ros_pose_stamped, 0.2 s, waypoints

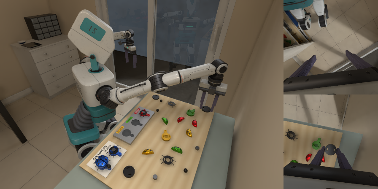R 505 -566 86, 0 0 -100, 49 -87 0, 49. L 440 201 89, 0 0 -100, 0 100 0, 128. Base. Camera -180 -940 672, 44 68 -58, 84 -54 -1
right_pose: {position: {x: 0.5052, y: -0.5660, z: 0.0859}, orientation: {x: 0.967, y: 0.253, z: 0.001, w: 0.000}}
right_gripper: {position: 0.0486}
left_pose: {position: {x: 0.4399, y: 0.2008, z: 0.0887}, orientation: {x: 0.000, y: -1.000, z: 0.000, w: 0.000}}
left_gripper: {position: 0.1280}
base: {forward: 0.0000, left: 0.0000, turn_left: 0.000}

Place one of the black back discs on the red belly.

right_pose: {position: {x: 0.5052, y: -0.5660, z: 0.0980}, orientation: {x: 0.967, y: 0.253, z: -0.001, w: 0.000}}
right_gripper: {position: 0.0386}
left_pose: {position: {x: 0.4399, y: 0.2007, z: 0.0887}, orientation: {x: 0.000, y: -1.000, z: 0.000, w: 0.000}}
